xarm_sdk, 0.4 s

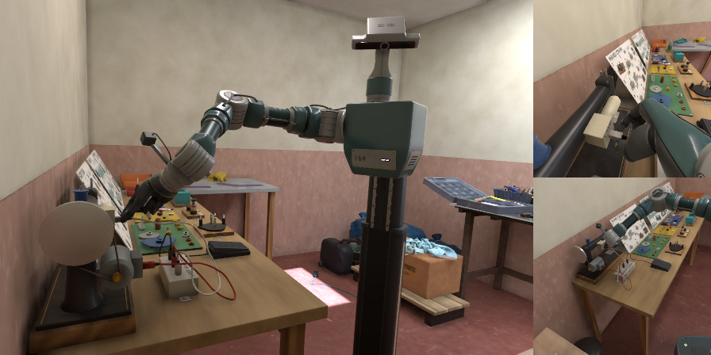R 683 -343 1008, 58 -29 -76, -45 -89 0, 5, tips 16 32 124, 17 60 125, 7 45 63, -10 43 56, -22 41 51. Base. Camera 1064 392 1203, -77 -63 -12, -64 77 4
arm.set_servo_cartesian([682.6, -342.8, 1007.6, -179.8, -40.1, -26.7])
arm.set_gripper_position(46)
arm.move_thumb(16.0, 32.4, 124.3)
arm.move_index(16.8, 60.3, 125.2)
arm.move_middle(6.9, 44.9, 63.1)
arm.move_ring(-9.9, 43.0, 56.0)
arm.move_little(-21.8, 41.5, 51.1)
base.move(0.0, 0.0, 0.0)

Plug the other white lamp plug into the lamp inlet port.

arm.set_servo_cartesian([651.1, -335.2, 1046.0, -179.8, -40.1, -26.7])
arm.set_gripper_position(297)
arm.move_thumb(15.0, 12.0, 124.3)
arm.move_index(15.3, 81.7, 125.2)
arm.move_middle(5.9, 42.7, 71.6)
arm.move_ring(-9.9, 41.3, 60.8)
arm.move_little(-20.8, 39.5, 57.5)
base.move(0.1, -0.1, 0.0)
